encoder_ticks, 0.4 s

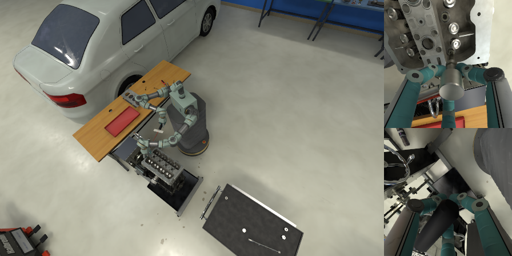R joints 103 14 -105 140 109 -99 30, 334 -46 909, 25 -3 -97, -58 80 -17, 5, tips 0 -11 147, 9 5 146, -9 5 147. L joints 93 23 -79 61 120 -117 -68, 658 193 984, 14 1 -99, 80 59 11, 14, tips 0 23 145, 11 -5 146, -10 -4 145. Torso joints 322. Base. Camera 550 1016 2515, -25 -43 -87, -78 62 -9
3224,2209,855,3636,3286,920,2387,5,0,-11,147,9,5,146,-9,5,147,3101,2313,1147,2744,3417,714,1279,14,0,23,145,11,-5,146,-10,-4,145,322,0,0,2048

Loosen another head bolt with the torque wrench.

3217,2211,852,3632,3279,920,2385,2,0,-8,147,9,5,146,-9,1,146,3092,2307,1148,2728,3407,718,1266,27,-1,-12,123,-13,19,122,21,20,113,322,0,0,2048
